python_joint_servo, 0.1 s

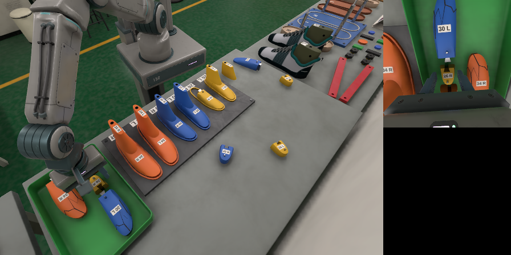R joints 49 51 8 73 -8 57 -51, 508 -444 31, -1 0 -100, 19 -98 0, 51. Torso joints 515. Base. Camera 830 -324 563, -49 33 -81, 57 82 -1
arm.servo_j([0.863, 0.886, 0.147, 1.271, -0.143, 0.996, -0.884])
arm.gripper.move(0.051)
torso.move(0.515)
base.move(0.000, 0.000, 0.000)

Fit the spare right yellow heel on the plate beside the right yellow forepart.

arm.servo_j([0.849, 0.785, 0.175, 1.354, -0.151, 1.016, -0.930])
